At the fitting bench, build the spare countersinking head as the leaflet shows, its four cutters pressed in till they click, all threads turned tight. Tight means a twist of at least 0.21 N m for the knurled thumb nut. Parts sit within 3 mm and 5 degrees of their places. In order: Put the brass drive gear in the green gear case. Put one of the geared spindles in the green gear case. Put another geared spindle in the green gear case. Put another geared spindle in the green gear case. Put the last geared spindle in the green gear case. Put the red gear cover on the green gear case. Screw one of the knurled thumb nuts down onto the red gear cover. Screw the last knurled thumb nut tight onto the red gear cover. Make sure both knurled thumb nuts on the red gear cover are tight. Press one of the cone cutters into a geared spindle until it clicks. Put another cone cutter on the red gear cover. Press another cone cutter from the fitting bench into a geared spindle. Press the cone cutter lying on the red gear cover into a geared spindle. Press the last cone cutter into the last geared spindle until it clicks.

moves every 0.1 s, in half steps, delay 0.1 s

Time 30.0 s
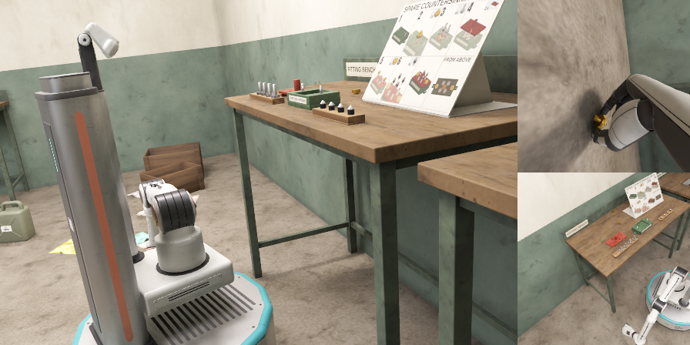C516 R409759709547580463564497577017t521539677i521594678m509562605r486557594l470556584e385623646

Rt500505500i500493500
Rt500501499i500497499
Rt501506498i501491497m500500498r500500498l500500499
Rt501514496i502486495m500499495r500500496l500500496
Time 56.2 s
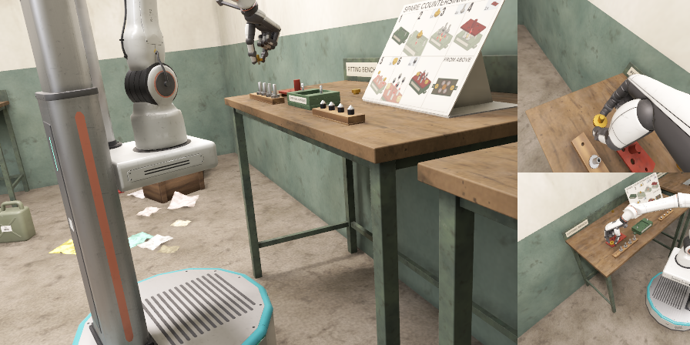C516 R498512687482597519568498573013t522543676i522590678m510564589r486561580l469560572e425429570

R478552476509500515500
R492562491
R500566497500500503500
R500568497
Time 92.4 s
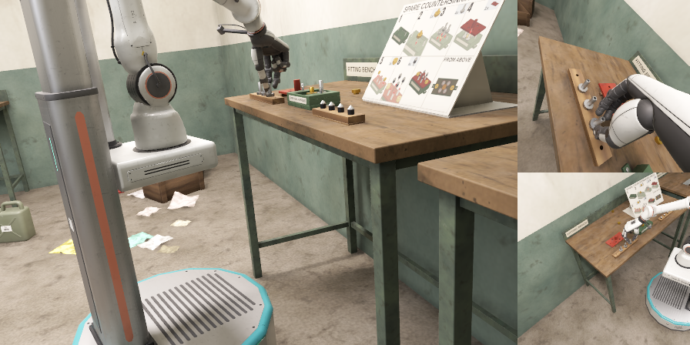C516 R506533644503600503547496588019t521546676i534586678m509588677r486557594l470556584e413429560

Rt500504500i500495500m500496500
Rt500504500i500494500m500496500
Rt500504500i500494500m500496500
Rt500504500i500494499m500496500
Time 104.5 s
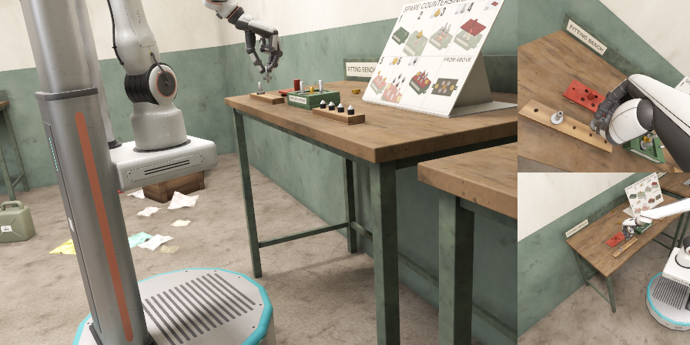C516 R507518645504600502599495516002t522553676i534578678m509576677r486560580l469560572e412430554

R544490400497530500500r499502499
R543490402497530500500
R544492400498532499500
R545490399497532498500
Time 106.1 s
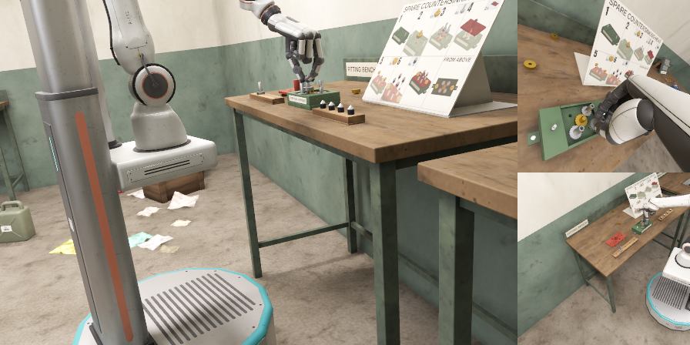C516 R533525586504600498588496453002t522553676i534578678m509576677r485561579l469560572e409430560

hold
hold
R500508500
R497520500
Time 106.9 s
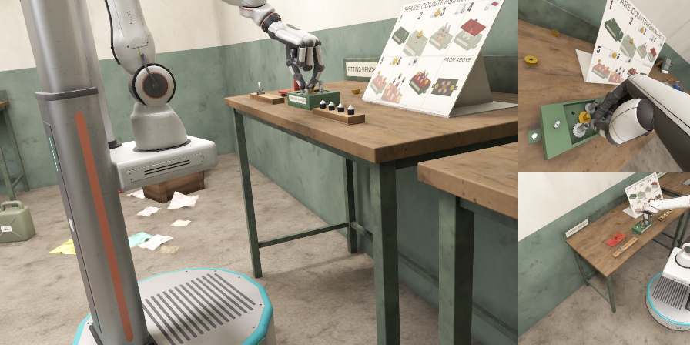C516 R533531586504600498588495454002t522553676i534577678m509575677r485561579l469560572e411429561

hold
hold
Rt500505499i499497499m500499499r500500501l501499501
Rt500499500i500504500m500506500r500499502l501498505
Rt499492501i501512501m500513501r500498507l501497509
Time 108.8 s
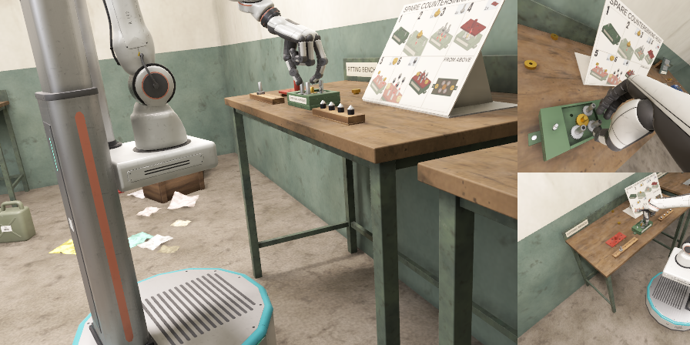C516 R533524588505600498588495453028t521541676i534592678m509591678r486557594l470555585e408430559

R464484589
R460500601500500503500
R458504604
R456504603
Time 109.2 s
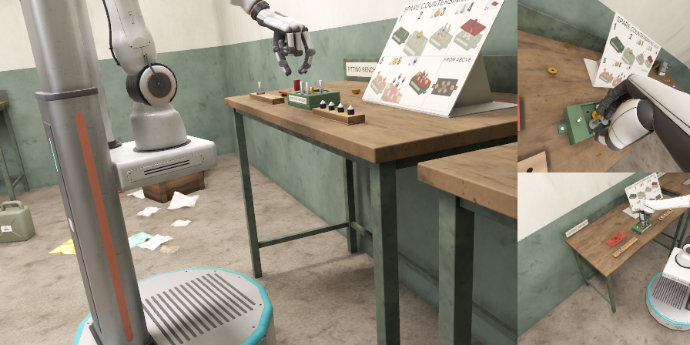C516 R525520607505600498588495453028t521541676i534592678m509591678r486557594l470555585e413429558

R455504604
R458504604
R458506604
R456506605
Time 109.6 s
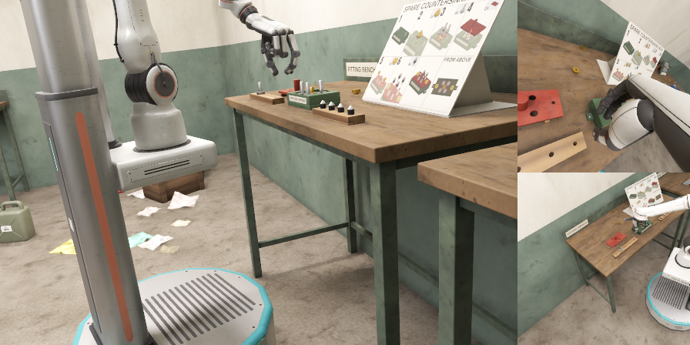C516 R515521630505600498588495453028t521541676i534592678m509591678r486557594l470555585e421429565

R457504601
R457504601
R458504604
R459504602
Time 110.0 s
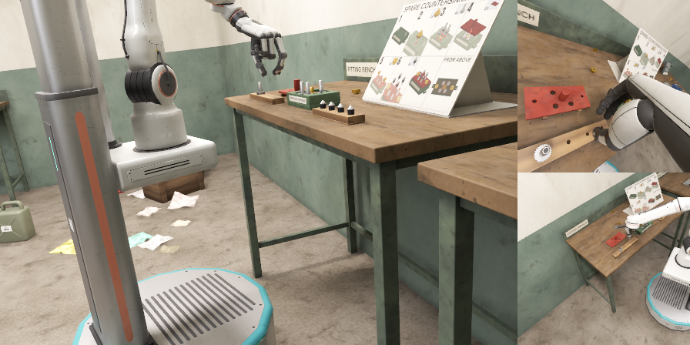C516 R506522652505600498588495453028t521541676i534592678m509591678r486557594l470555585e427430578

R460504598
R466510577502498501500
R480522545
R493522519
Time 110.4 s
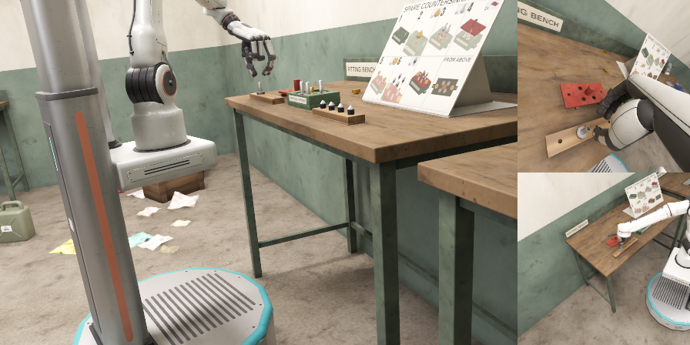C516 R498523671505600497588495453028t521541676i534591678m509591678r486557594l470555585e430433590

R498512503
R498502499
hold
hold
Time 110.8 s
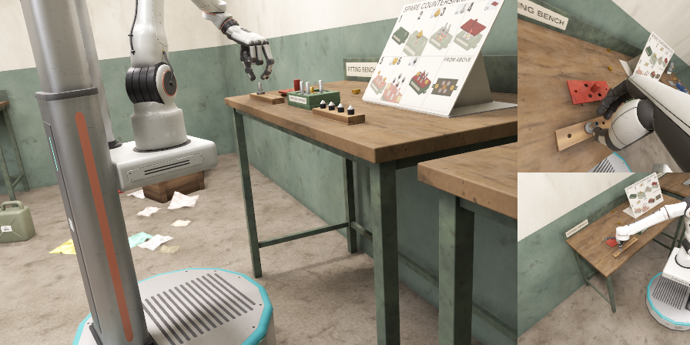C516 R498526672504600498588496454028t521541676i534591678m509591678r486557594l470555585e430433591

R500514497
R498528496
R498534499
R498528499
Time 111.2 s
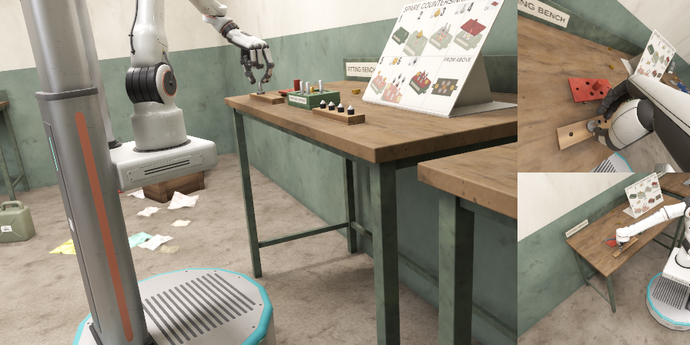C516 R497531672504600498588496454028t521541676i534591678m509591678r486557594l470555585e430434592

R500516497
R498504496
hold
hold
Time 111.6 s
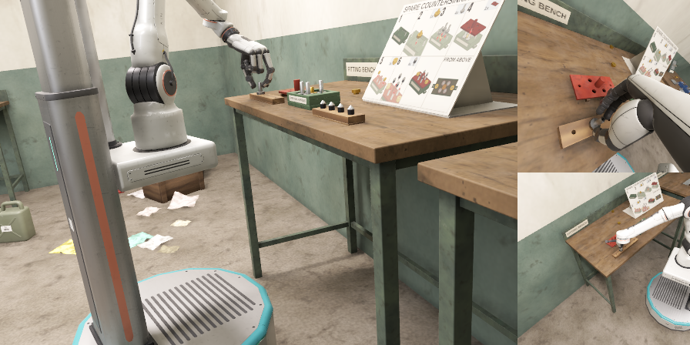C516 R497533672504600498589496454028t521541676i534591678m509591678r486557594l470555585e430434593

Rt500501501i500496500m500497500
Rt500503501i500494500m500495500
Rt500504500i500494499
Rt500506500i500494500m500495500
Rt500505500i500494500m500495500
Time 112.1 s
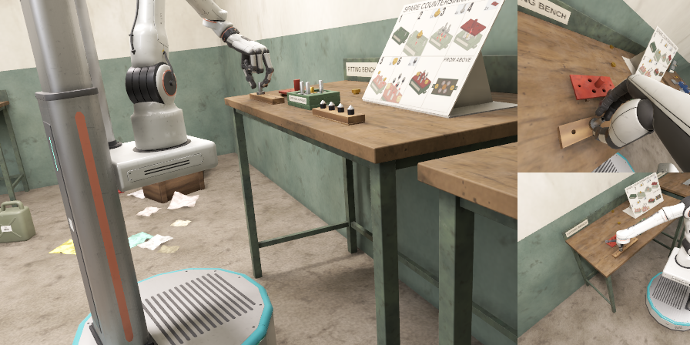C516 R497533672504600498589496454020t521544677i534585678m509586678r486557594l470555585e430434593

Rt500505500m500495500
Rt500505500i500494500m500495500
Rt500505500i500494500m500495500
Rt500505500i500493500m500495500
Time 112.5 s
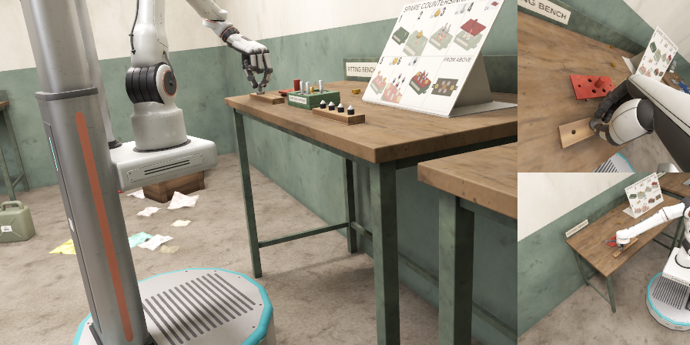C516 R497533672504600498589496454007t521551677i534579679m509580678r486557594l470555585e430434593

Rt500500499i500499499m500495500
Rt500504498i499497498m500499499
Rt501508498i498495498m500498498r500501496l500501497
Rt501507499i499496499r500500496l501500496
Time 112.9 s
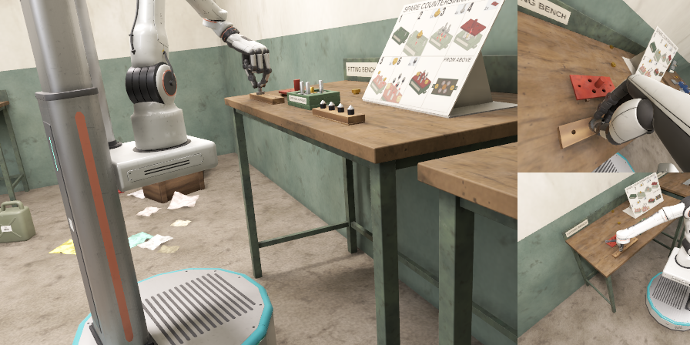C516 R497533672504600498589496454004t521551676i534577678m509577678r486557594l470555585e430434593

Rm500499499r500500496l501501496
Rr500500496l501501496
Rr500500496
Rr500501496l500501497
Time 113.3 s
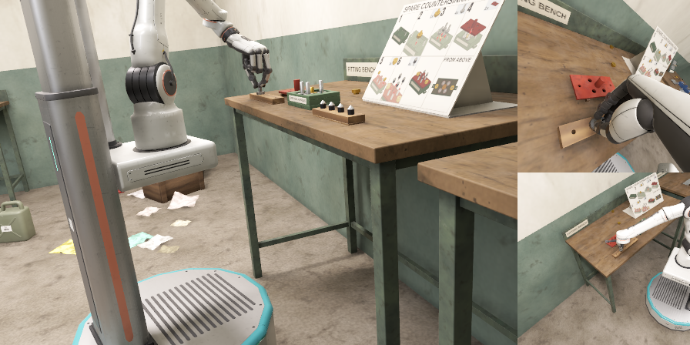C516 R497533672504600498589496454003t521553677i534576678m509578678r486557588l470557579e430434593

R501494498
R501478498m499498499r500501497l500501497
R502458494t501506498r500502498
R514444473r499502498
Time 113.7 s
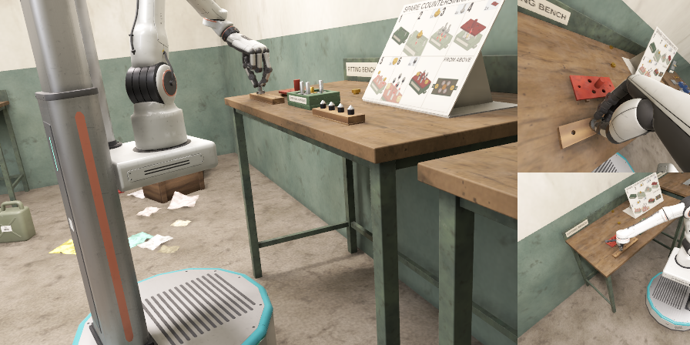C516 R497530672504600498589496454003t521553677i534576678m509578678r486558584l469558576e430433591

R529442449t501507498i499495499m500497499r499502498
R543460427t501507498i499495498m500496499l500501499
R553478412i498494498r500501498l500501498
R555488406r500501498
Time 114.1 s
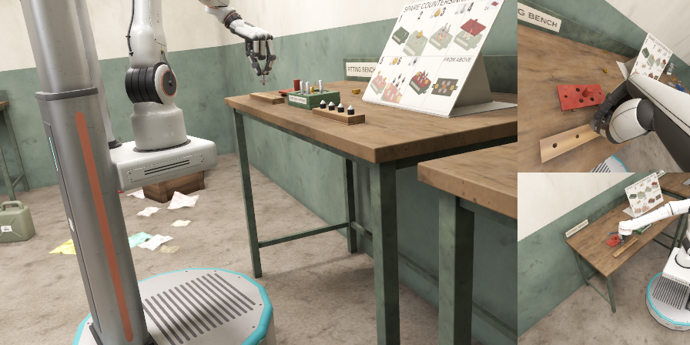C516 R505521660504600499589496454001t521554676i534576678m508577678r485560582l469559574e428430580

R556488404r500501498
R556490404
R556490404
R555490406
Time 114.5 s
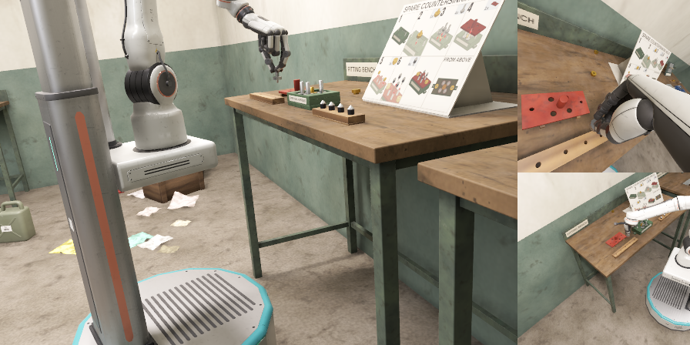C516 R517519640503600499589497454001t521554676i534576678m508577678r486561580l469559573e424429569

R555490406
R556490404
R555488406
R555488409
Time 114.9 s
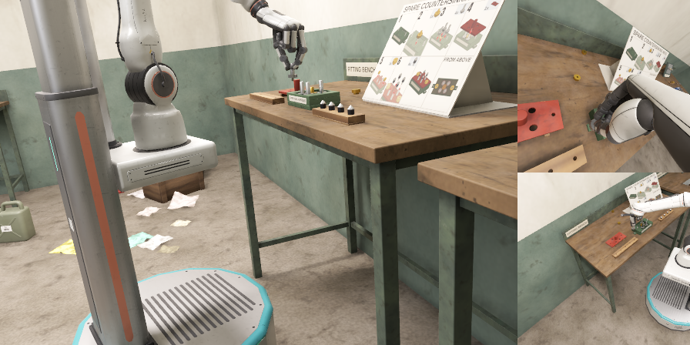C516 R529517620503600499589497454001t521554676i534576678m508577678r486561580l469559573e420429564

R555494409
R546516424
R533540444
R516548472
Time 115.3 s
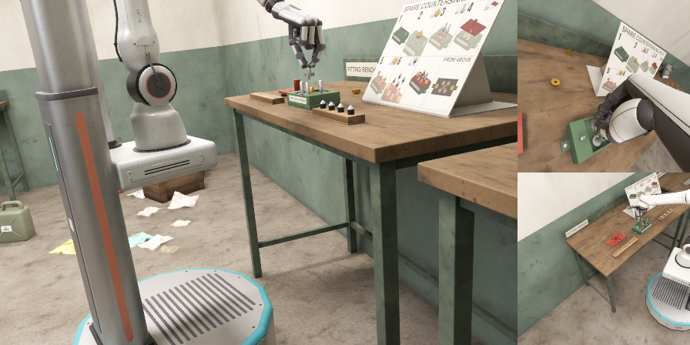C516 R540518602503600499589497454001t521554676i534576678m508577678r486561580l469559573e419429565

R505542491
R498524499
hold
R500498500
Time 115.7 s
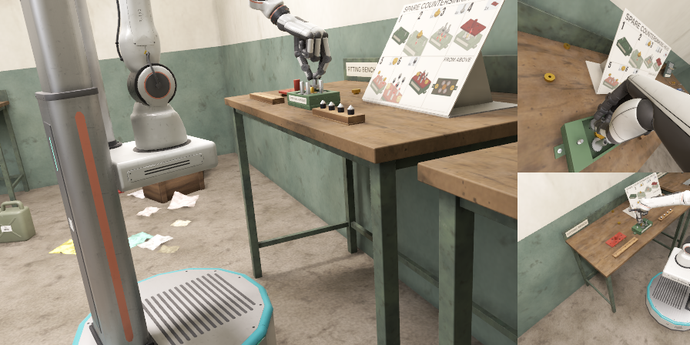C516 R541526600504600498589496454001t521554676i534576678m508577678r486561580l469559573e421429565

hold
hold
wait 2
R497500500
hold
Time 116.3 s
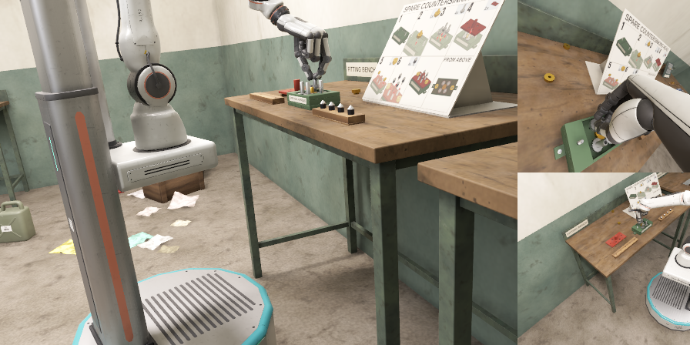C516 R541526600504600498588496454001t521554676i534576678m508577678r486561580l469559573e421429565

hold
hold
R498508499
R497520500500502497500
R497526500
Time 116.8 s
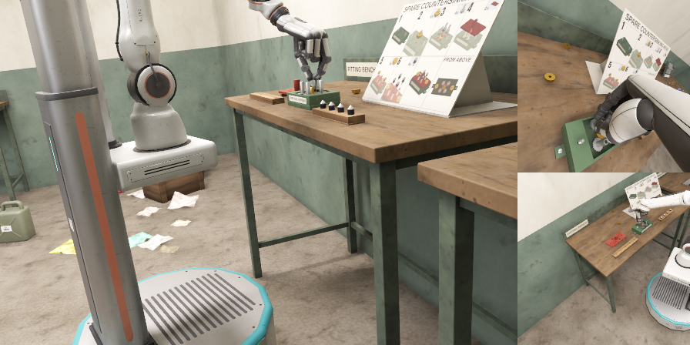C516 R541527600504600498588496453001t521554676i534576678m508577678r486561580l469559573e422429566

R500522500
R500512497
R498504499
hold
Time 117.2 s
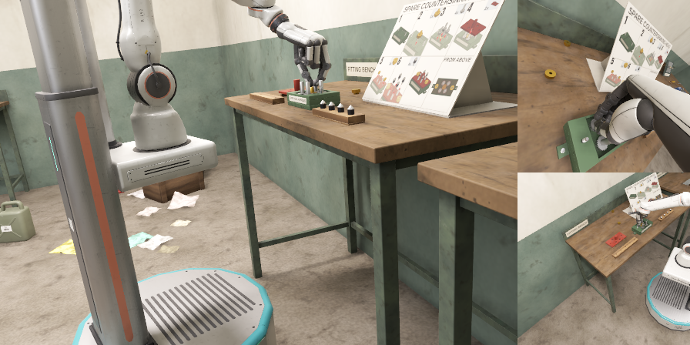C516 R541531601505600498588494453001t521553677i534575678m508576677r486561580l469559573e422429566

hold
Rl500500499
Rt501502499i500501500m500503500r500499502l501499502
Rt500492500i501512501m501512500r500498506l501497507
Rt500485500i500513500m500514500r500499508l501498507
Rt500485500i500517499m500516500r500498506l500499505
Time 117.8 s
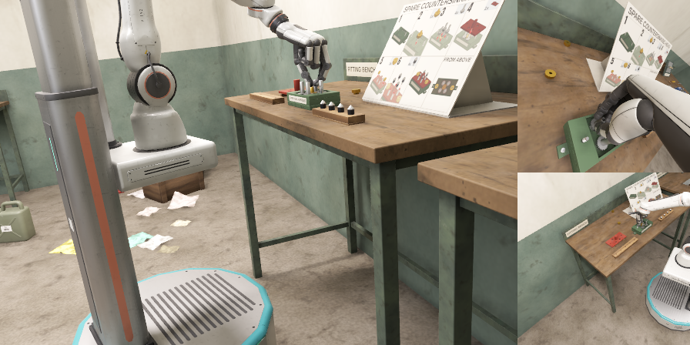C516 R541531601505600498588494453012t521550676i534582679m509584677r486559584l469557577e423429566

Rt500491500m500509500r500500503l500500502
Ri500506500r500500503l500500502
Rr500500503l501500502
Rr500500503l501500502
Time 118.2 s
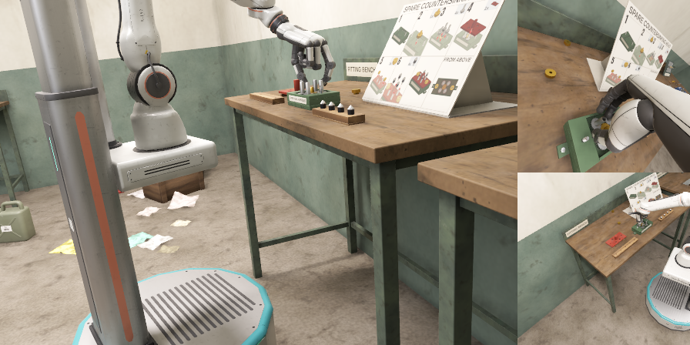C516 R541531601505600498588495453036t521538676i534595678m509595677r486559590l469557581e423429566

Rr500499502l501500502
Rr500499502
Rl500499502
R501496498r500499501
R501480498
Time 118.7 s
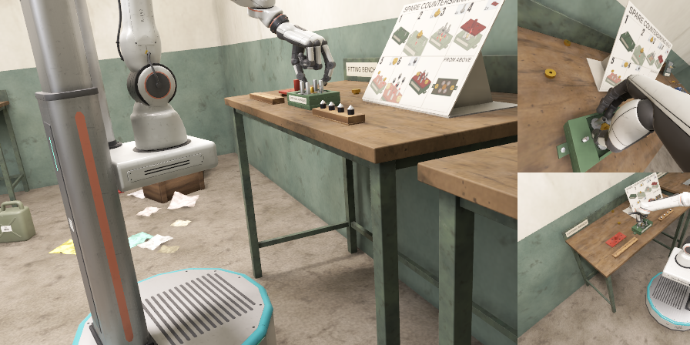C516 R541531601505600498588494453036t521537676i534595678m509596677r486557593l469556584e423429566

R498460503500498500500l501500500
R494448524500490500500
R492450549500482500500
R491470577499474502500
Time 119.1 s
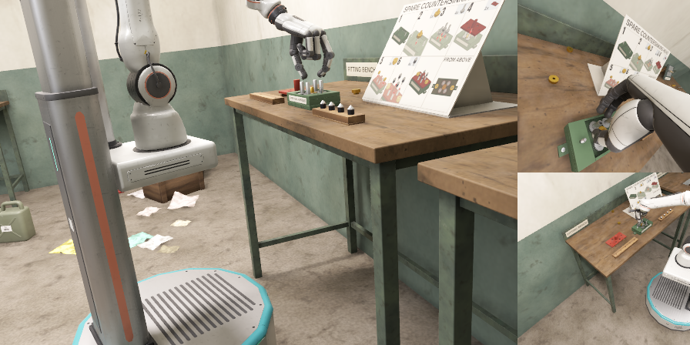C516 R540522606506600498591494459036t521537676i534595678m509596677r486557594l470556584e420429565

R488494594500466503500
R486506603500462503500
R485506605502462501500
R486506603503462502500
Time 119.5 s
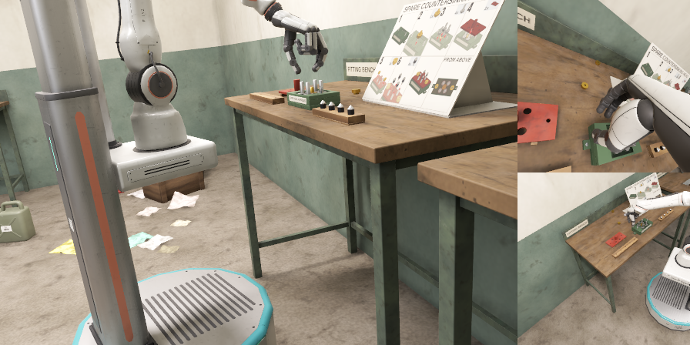C516 R537521627505600498599495484036t521537676i534595678m509596677r486557594l470556584e423429567

R486506606503462502500
R486506603504462501500
R485506605504462501500
R487506599503464502500
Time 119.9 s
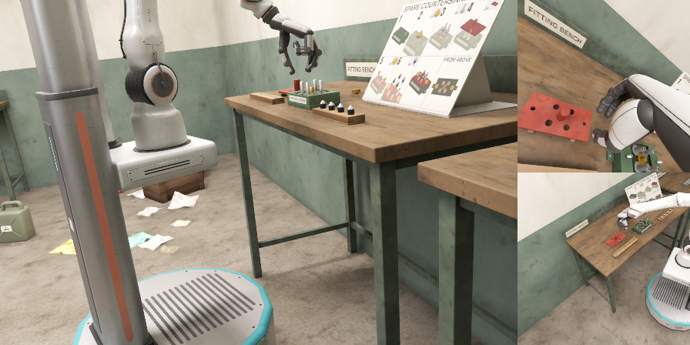C516 R534523650504600499599496513036t521537676i534595678m509596677r486557594l470556584e428429573

R489506590503468502500
R492516559504478501500
R495524529504488498500
R498520509503496500500
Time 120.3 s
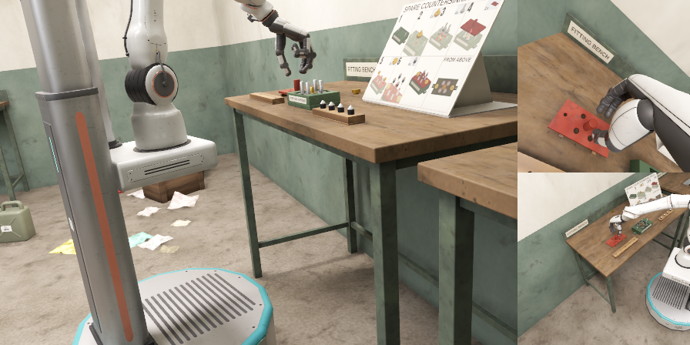C516 R532526665503600500596497529036t521537676i534595678m509596677r486557594l470556584e433431578

hold
hold
hold
hold
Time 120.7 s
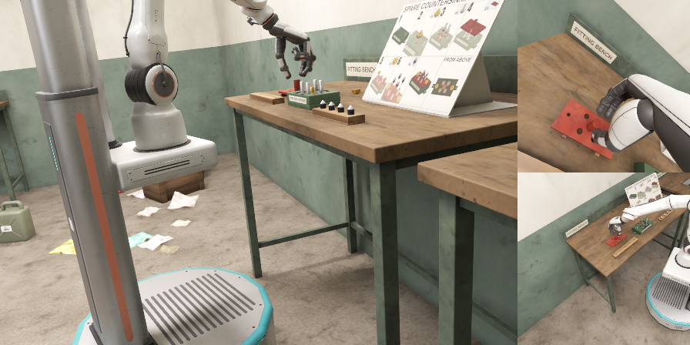C516 R532527665503600500595497530036t521537676i534595678m509596677r486557594l470556584e433431578

R500498497
hold
R501496496
hold
R500498497
hold
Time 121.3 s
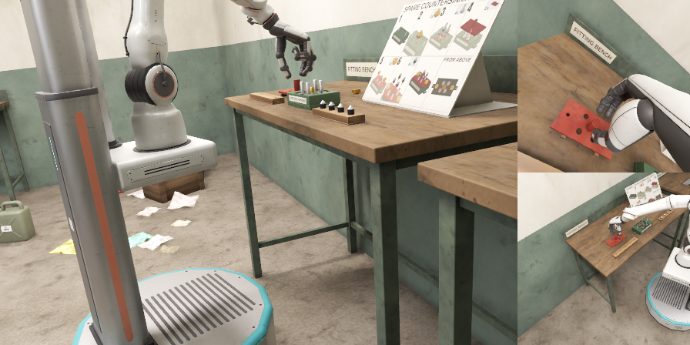C516 R532527665503600501595497530036t521537676i534595678m509596677r486557594l470556584e433431578

hold
R498512499
R498524499
R497530498
R498524496501500498500
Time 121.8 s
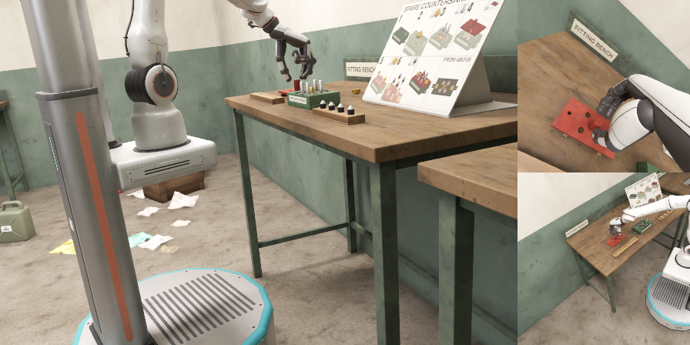C516 R532531665503600500595497530036t521537676i534595678m509596677r486557594l470556584e434431579

R500514497
hold
R498498499
hold
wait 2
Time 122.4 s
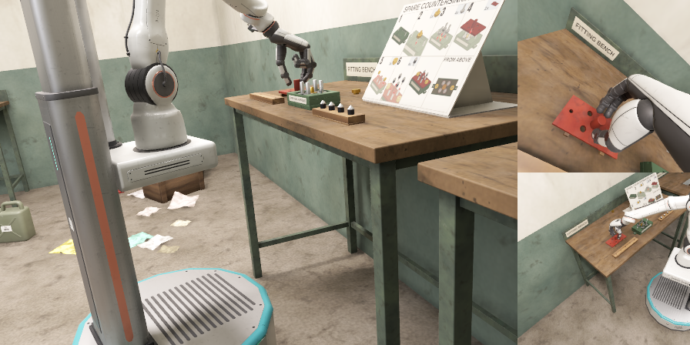C516 R532533665503600501595496530036t521537676i534595678m509596677r486557594l470556584e434431579

Rt500505500i500494500m500496501
hold
Ri500494500m500496500
Rt500504500i500494500m500494500
Ri500494500m500494500
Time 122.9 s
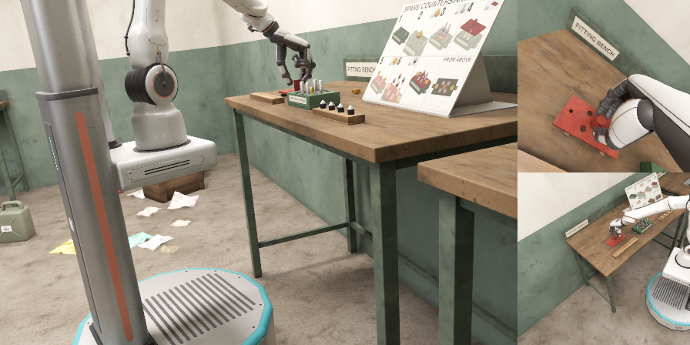C516 R532533665503600501595497530025t521543676i534588678m509590678r486557594l470556584e434431579

Rt500503500i500494500m500495500
Rt500504500i499499499m500494499
Rt500504500m500494500
Rt500499500m500499500
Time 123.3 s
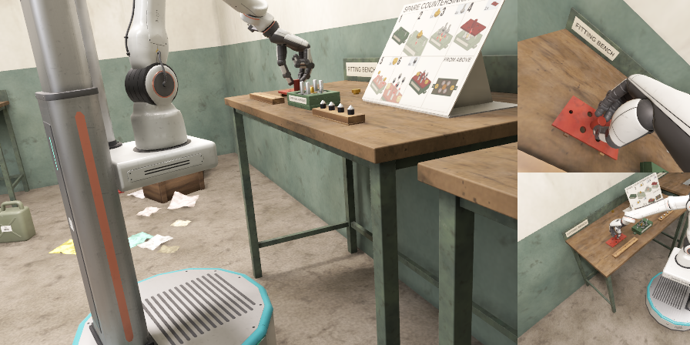C516 R532533665503600501595496530017t521546677i534585678m509584678r486557594l470556584e434431579

Rt500506498i499494499m500498498r500500499l500500499
Rt501512496i499490498m500496497r500500496l500500496
Rt501513496m500495497l501501496
Rr500500496l501501496
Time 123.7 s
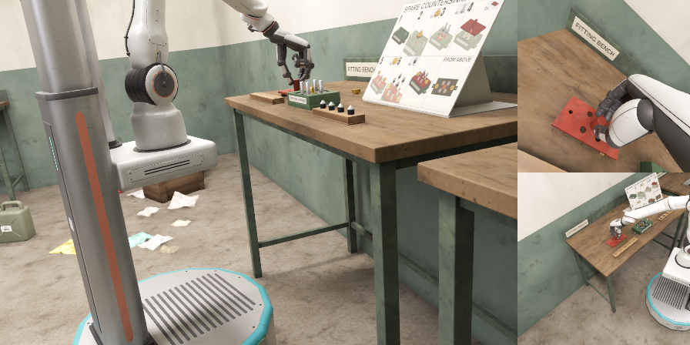C516 R532533665503600501595497530015t521547676i534583678m509583677r486557590l470556581e434431579

Rr500500496l501501496
R500498497r500500496
Rt501512497r500501496l500501497
Rt501513497r500501496l500501497
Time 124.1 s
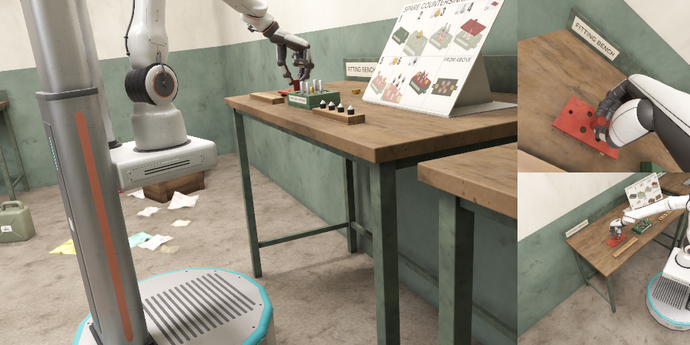C516 R532533665503600501595496530014t521547676i534583678m509583677r486557586l470557577e434431579

R500488497m499495498r500501496l500501497
R498470499t501514496r499501496l500501497
R501448488t502514496i498491497m500494498
R503432467t502516495i498490497r499502498l500501498
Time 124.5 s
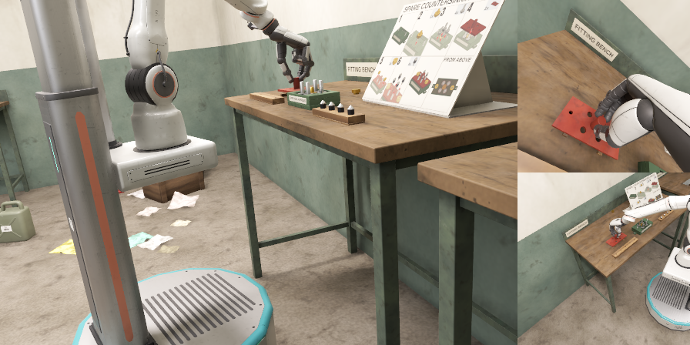C516 R532528664503600501595497530014t521547676i534583678m508583677r486558581l469559573e433430578

R505432438t502517494m500493497
R504454412t502517495r500502499
R504474400r500502499
R507482396
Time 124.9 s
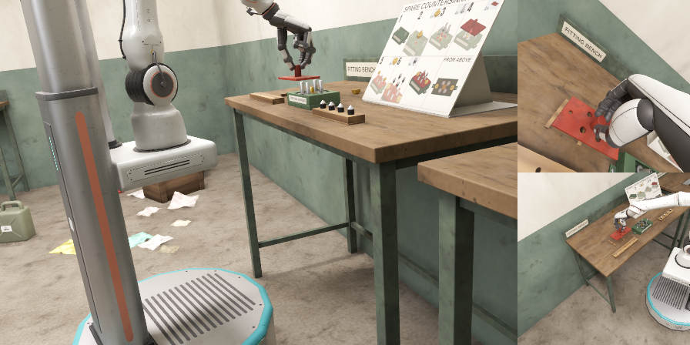C516 R533519647504600501595496530014t521548676i534583678m509583677r486560580l469559572e424429568

R507480396
R505480398
R507480396
R508480398
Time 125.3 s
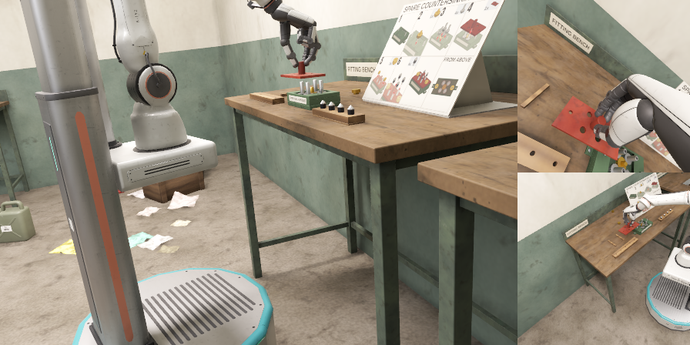C516 R535515625504600502595496530014t521548676i534583678m509583677r486561579l469559572e413429561

R508480398
R507480396
R506484401
R507490406
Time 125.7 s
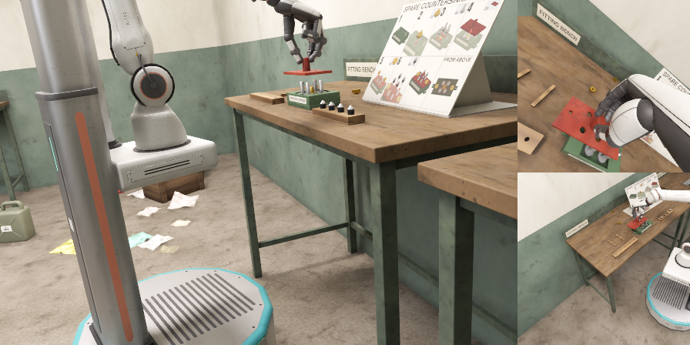C516 R537511602504600502596496529014t521548676i534583678m509583677r486561579l469559572e406430561

R505502428
R502520461
R501524486
hold
